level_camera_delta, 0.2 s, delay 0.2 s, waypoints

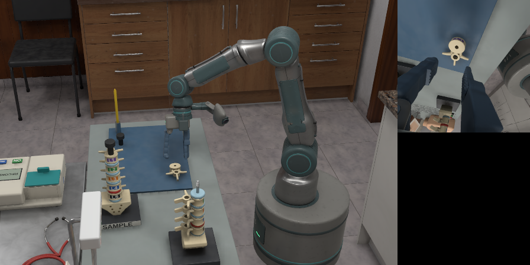R -48 1100 1618, 4 95 -31, 99 0 12, 53. Base. Camera 2044, 0 53 85, 100 0 0

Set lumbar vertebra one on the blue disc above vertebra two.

R491536524502494501500 B500499500
